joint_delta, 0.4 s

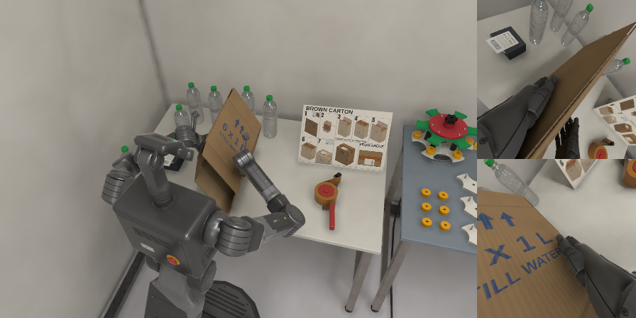R joints 49 17 -59 97 40 -70 133, 499 84 960, 10 88 -46, 58 -42 -69, 30, tips 56 104 75, 25 145 94, 5 152 104, -17 142 101, -40 122 86. L joints 46 38 -43 121 40 -90 149, 496 116 1043, 46 -73 -51, -36 -68 64, 33, tips 56 -104 74, 27 -146 94, 5 -157 97, -16 -149 92, -40 -127 79. Torso joints 359. Base. Camera -491 -583 2228, 58 36 -73, 46 -88 -7

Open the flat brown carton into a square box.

R502548513519544528464491t499500501i505483516m501500501r501501497l503497501 L350568522477476694461493t499500500i498504505m498508508r497512513l498510513 B500500500
